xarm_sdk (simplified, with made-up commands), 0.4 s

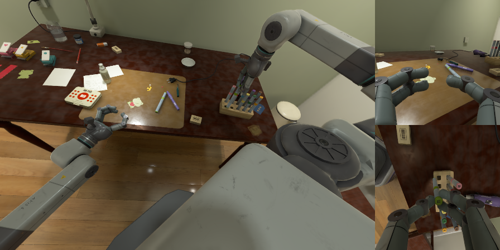R 336 -572 202, 5 -6 -100, 66 -75 8, 3, tips 0 -12 145, 12 10 146, -12 7 146. L 586 -117 86, 37 -93 1, -93 -37 -1, 26, tips 0 22 129, 12 -21 130, -12 -21 130. Camera 166 -53 582, 34 -43 -84, -63 -76 14
right.set_servo_cartesian([335.8, -572.2, 201.7, 175.5, -0.2, 41.2])
right.set_gripper_position(21)
right.move_thumb(0.0, -11.8, 145.0)
right.move_index(11.5, 10.4, 146.5)
right.move_middle(-11.5, 6.6, 146.3)
left.set_servo_cartesian([585.9, -117.2, 86.4, -28.6, -89.3, 140.3])
left.set_gripper_position(178)
left.move_thumb(0.0, 22.3, 129.5)
left.move_index(11.5, -21.3, 130.2)
left.move_middle(-11.5, -21.0, 130.4)

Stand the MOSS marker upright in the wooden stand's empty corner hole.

right.set_servo_cartesian([350.8, -580.9, 193.4, 175.0, 1.1, 41.5])
right.set_gripper_position(0)
right.move_thumb(0.0, -4.9, 142.0)
right.move_index(11.5, 3.4, 143.8)
right.move_middle(-11.5, 3.7, 145.1)
left.set_servo_cartesian([585.8, -117.2, 86.3, -27.7, -89.3, 139.4])
left.move_index(11.5, -20.8, 130.1)
left.move_middle(-11.5, -20.5, 130.1)
